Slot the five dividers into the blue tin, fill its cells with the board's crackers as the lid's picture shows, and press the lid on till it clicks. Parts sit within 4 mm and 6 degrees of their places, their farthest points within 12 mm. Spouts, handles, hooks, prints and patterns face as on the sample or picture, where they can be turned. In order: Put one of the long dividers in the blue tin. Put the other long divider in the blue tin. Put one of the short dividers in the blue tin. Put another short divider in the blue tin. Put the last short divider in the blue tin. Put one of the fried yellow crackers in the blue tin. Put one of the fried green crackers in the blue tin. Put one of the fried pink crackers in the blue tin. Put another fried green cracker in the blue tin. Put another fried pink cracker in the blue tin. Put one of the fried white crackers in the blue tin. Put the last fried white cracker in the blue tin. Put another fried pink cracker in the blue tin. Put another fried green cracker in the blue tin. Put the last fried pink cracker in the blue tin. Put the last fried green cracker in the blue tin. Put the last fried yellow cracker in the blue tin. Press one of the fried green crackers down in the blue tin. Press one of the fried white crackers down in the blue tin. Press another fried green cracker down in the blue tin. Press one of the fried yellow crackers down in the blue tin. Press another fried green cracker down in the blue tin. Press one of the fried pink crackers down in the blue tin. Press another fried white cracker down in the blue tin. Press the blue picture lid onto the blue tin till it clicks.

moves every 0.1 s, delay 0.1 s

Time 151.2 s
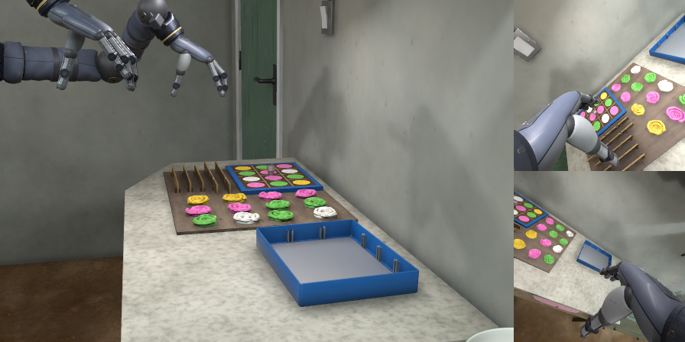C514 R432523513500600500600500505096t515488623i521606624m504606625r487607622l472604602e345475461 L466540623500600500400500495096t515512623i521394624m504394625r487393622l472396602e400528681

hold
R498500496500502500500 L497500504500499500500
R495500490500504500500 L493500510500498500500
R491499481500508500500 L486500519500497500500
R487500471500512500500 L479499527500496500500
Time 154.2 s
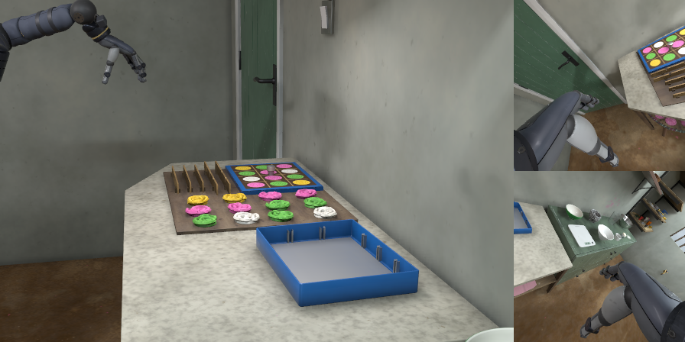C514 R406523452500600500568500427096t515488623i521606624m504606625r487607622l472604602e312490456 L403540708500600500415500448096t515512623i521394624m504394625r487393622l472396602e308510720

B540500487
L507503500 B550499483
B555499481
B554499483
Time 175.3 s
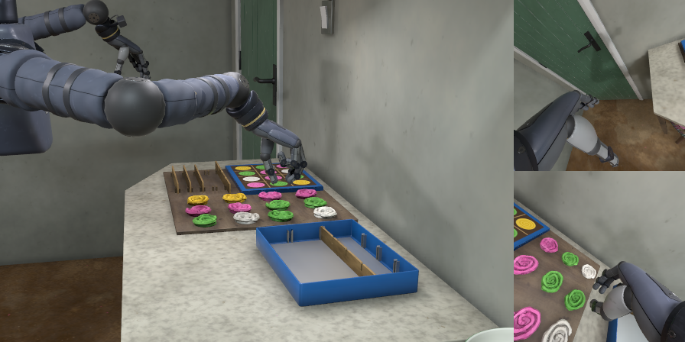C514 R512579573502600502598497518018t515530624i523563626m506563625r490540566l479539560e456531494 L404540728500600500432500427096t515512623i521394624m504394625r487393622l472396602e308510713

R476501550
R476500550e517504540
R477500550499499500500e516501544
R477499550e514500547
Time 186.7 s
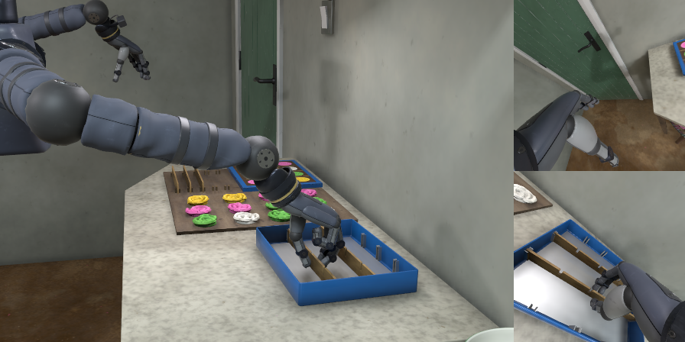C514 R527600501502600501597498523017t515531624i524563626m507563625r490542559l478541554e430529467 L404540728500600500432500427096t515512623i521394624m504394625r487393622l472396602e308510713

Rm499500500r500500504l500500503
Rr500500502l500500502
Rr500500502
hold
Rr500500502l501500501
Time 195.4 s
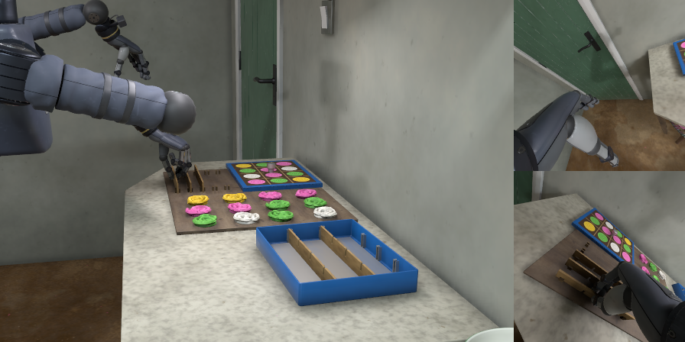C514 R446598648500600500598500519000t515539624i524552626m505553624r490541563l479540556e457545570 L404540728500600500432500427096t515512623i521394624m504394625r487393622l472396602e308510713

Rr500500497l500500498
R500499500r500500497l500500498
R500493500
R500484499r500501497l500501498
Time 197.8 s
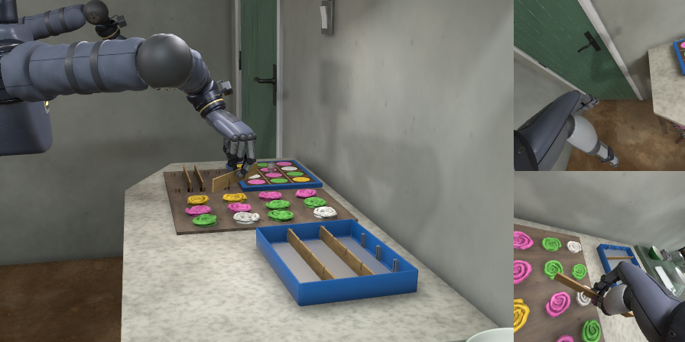C514 R494577567498600498583500445000t515538624i524552626m506553624r490543556l478542551e461515502 L404540728500600500432500427096t515512623i521394624m504394625r487393622l472396602e308510713

R528500454500513500500
R528500454499513500500
R527500454499512500500
R528500455499512500500
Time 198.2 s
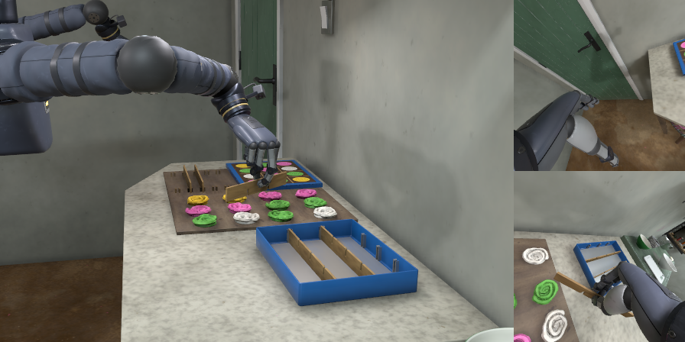C514 R506577547497600498571500430000t515538624i524552626m506553624r490543556l478542551e456515493 L404540728500600500432500427096t515512623i521394624m504394625r487393622l472396602e308510713

R528500454500513500500e493501489
R527500454500513500500e494500491
R527499454499513500500e495500493
R528499455499513499500e499502498
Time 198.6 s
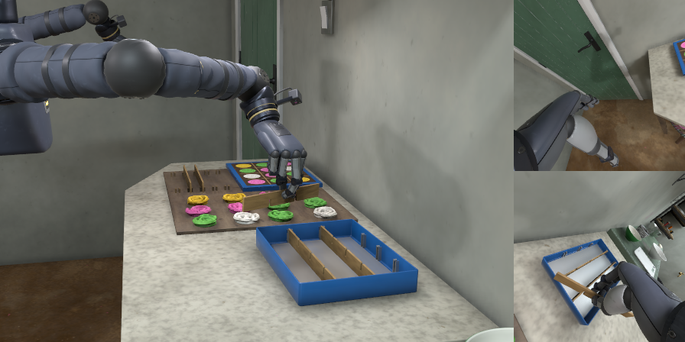C514 R518577527496600498556501417000t515538624i524552626m506553624r490543556l478542551e453516489 L404540728500600500432500427096t515512623i521394624m504394625r487393622l472396602e308510713

R528501455499513499500e501503501
R527503454499513500500e502506503
R527505454500512500500e506508507
R527508456500512500500t504517494e508506512
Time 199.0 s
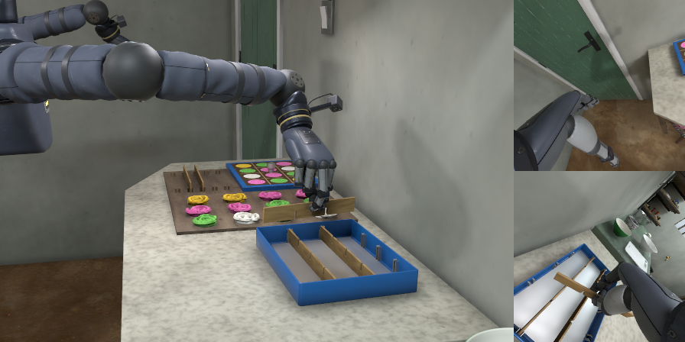C514 R530578507495600498539500408000t515538624i524552626m506553624r490543556l478542551e454518490 L404540728500600500432500427096t515512623i521394624m504394625r487393622l472396602e308510713

R523513463499511500500
R518516471499508500500
R511517483499505499500
R506514492
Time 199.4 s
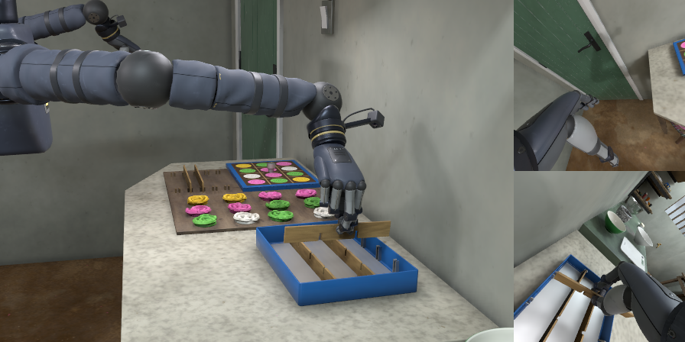C514 R539584492494600499526500403000t515538624i524552626m506553624r490543556l478542551e458522496 L404540728500600500432500427096t515512623i521394624m504394625r487393622l472396602e308510713

R502508498
R500502500500500500500
hold
hold
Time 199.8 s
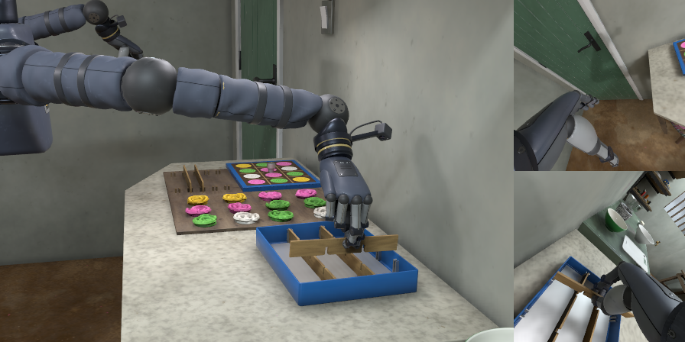C514 R540587491495600499525500403000t515538624i524552626m506553624r490543556l478542551e459523497 L404540728500600500432500427096t515512623i521394624m504394625r487393622l472396602e308510713

R500501500499502500500
R499503500499503499500
R498504500499503499500
R498503500499503500500
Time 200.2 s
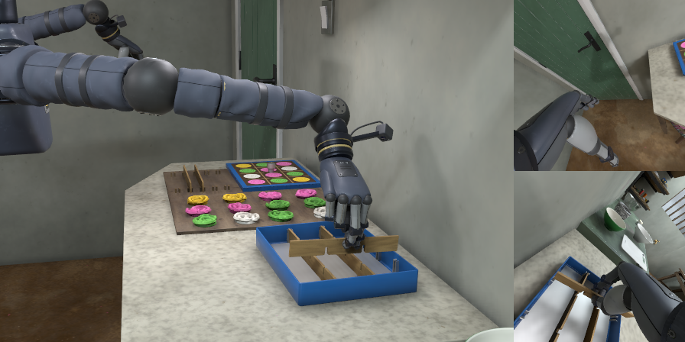C514 R540588491496600498522499402000t515538624i524552626m506553624r490543556l478542551e459524498 L404540728500600500432500427096t515512623i521394624m504394625r487393622l472396602e308510713

R499505500499503500500
R500507501
R501506501
R502504501500500499500
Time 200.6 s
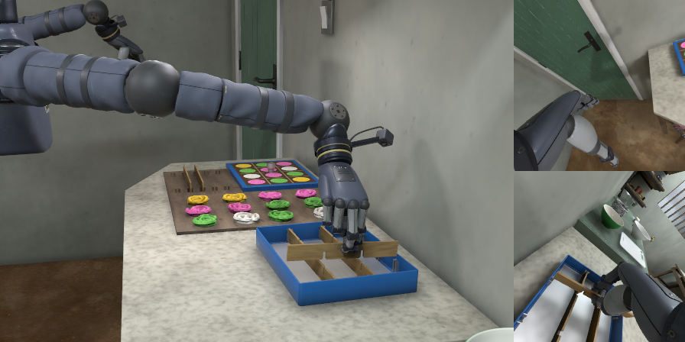C514 R540590491496600497519498402000t515538624i524552626m506553624r490543556l478542551e460525499 L404540728500600500432500427096t515512623i521394624m504394625r487393622l472396602e308510713

R501504500500500498500
R500504500501500497500
R499504500501500497500
R499505500
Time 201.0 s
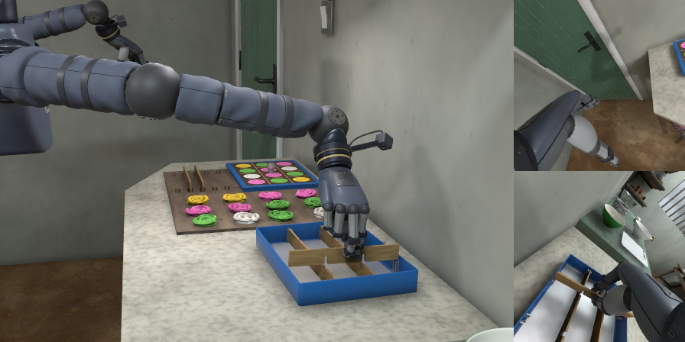C514 R540592491499600497519498402000t515538624i524552626m506553624r490543556l478542551e459526498 L404540728500600500432500427096t515512623i521394624m504394625r487393622l472396602e308510713

R499507499500500499500t503516494m499493496
R499507499
hold
hold
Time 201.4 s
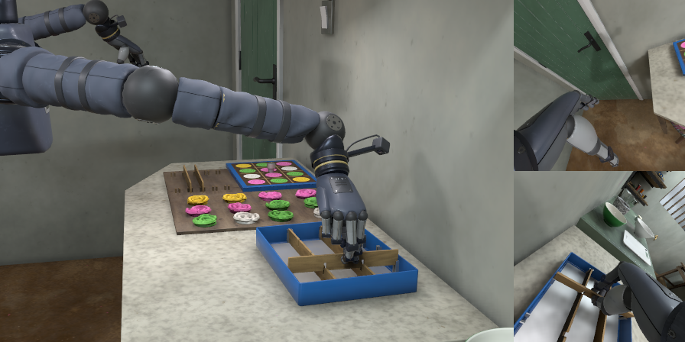C514 R540594491500600497519498402000t515538624i524552626m506553624r490543556l478542551e458527497 L404540728500600500432500427096t515512623i521394624m504394625r487393622l472396602e308510713

hold
hold
R500505500
R500510500501500499500
R500513500
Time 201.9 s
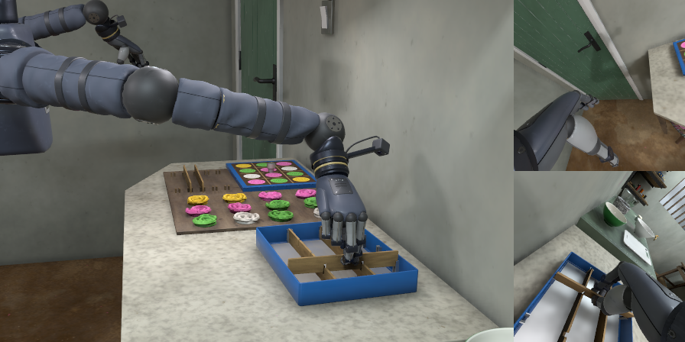C514 R540596491500600498519498402000t515538624i524552626m505553624r490543556l478542551e458528498 L404540728500600500432500427096t515512623i521394624m504394625r487393622l472396602e308510713

R499511499
R500506500500500499500
R500502500t502512496i498492497m500495498
Rt501504499i499497499m500498499
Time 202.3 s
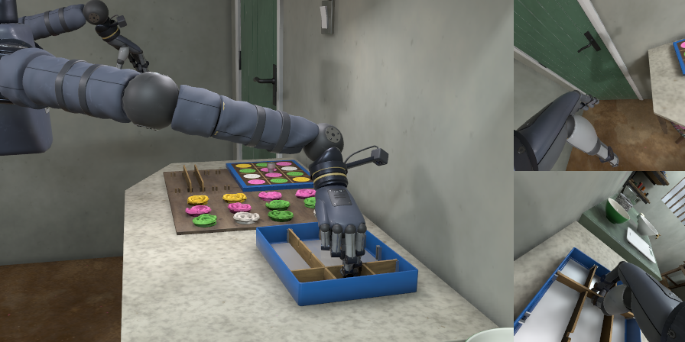C514 R540599491502600498519498402000t515538624i524552626m505553624r490543556l478542551e458529497 L404540728500600500432500427096t515512623i521394624m504394625r487393622l472396602e308510713

Rt500499500i500501500m500501500
Rt500498500i500502500m500502500
Rt500497500i500505500m500504500
Rt500496500i500505500m500505500
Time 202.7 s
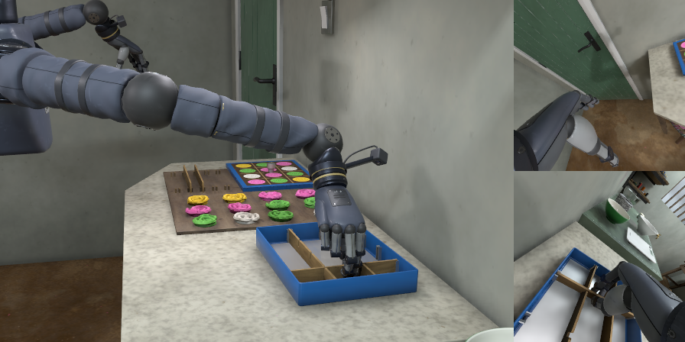C514 R540599491502600498519498402003t515536625i524553626m506555624r490543556l478542551e458529497 L404540728500600500432500427096t515512623i521394624m504394625r487393622l472396602e308510713

Rt500493499i500512500m500508500r500500503l500499501
Rt500496500i500508500m500506501r500499504l501498505
Rr500498507l500499504
Rr500499504l500499503
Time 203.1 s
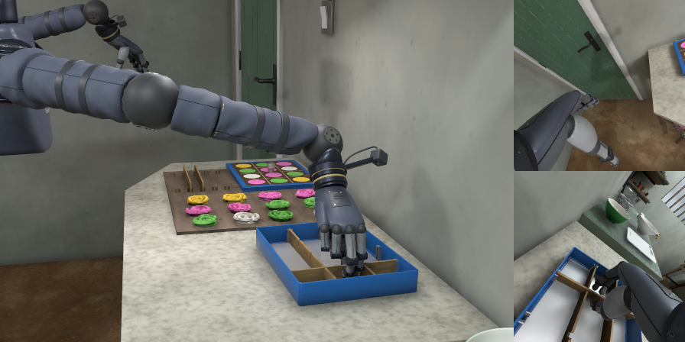C514 R540600491502600498519498402018t515530624i524563626m506562625r490542559l479540554e458529497 L404540728500600500432500427096t515512623i521394624m504394625r487393622l472396602e308510713

Rm501501500r500501503l500500502
Rr500500502
Rr500500502l500500502
hold
Rr500500502l500500502
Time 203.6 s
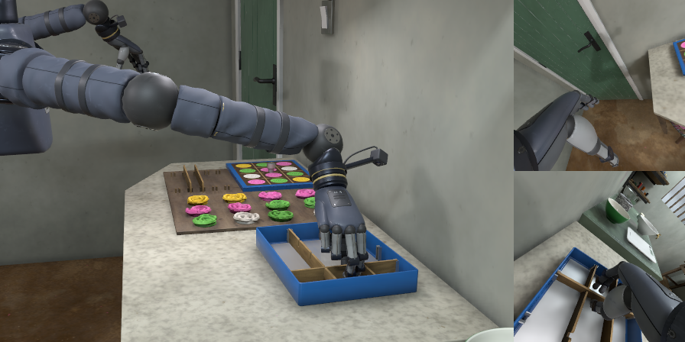C514 R540599491502600498519498402018t515530625i524564626m507564625r490541565l478540558e458529497 L404540728500600500432500427096t515512623i521394624m504394625r487393622l472396602e308510713

R500499500r500499501
R500492500r500499501l501500501
R499483501i500499499
R497472505500498500500l501499501e496483491
R493465512500496500500
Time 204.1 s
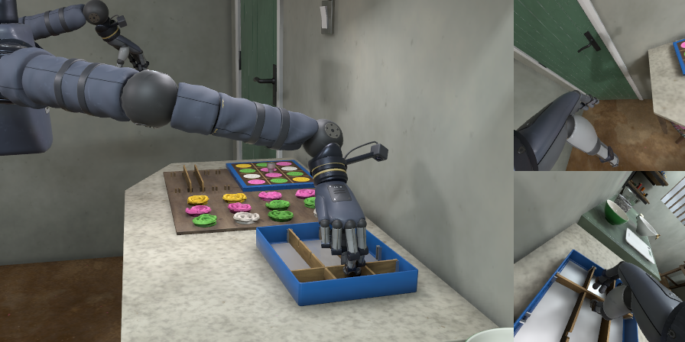C514 R539595491502600498519498402018t515530625i524563625m507564625r490540566l479540559e457526495 L404540728500600500432500427096t515512623i521394624m504394625r487393622l472396602e308510713

R486466525500493500500
R479472536500490501500
R475482544501487501500
R474491547501486501500e494492492
